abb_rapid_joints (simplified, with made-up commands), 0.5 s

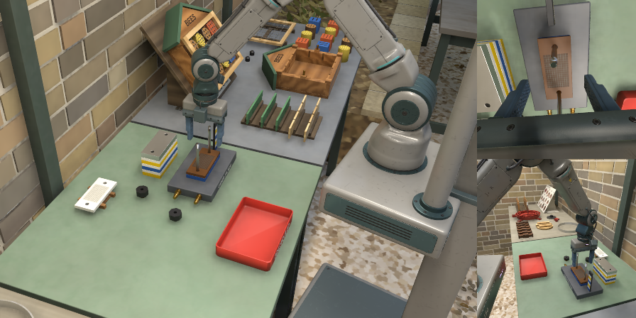R joints -6 39 19 104 -19 40 -68, 537 178 125, 0 0 -100, -97 -24 0, 75. Torso joints 570. Base. Camera -134 1168 944, 40 -70 -60, -85 -52 5
MoveAbsJ [-5.8,39.1,19.4,104.0,-18.9,40.1,-67.8], v10, fine, tool0;
g_MoveTo 74.8;
Set_torso [570.3];
Set_base [0.0,0.0,0.0];

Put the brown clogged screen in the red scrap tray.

MoveAbsJ [-8.0,45.9,16.5,104.0,-21.8,33.1,-65.5], v150, fine, tool0;
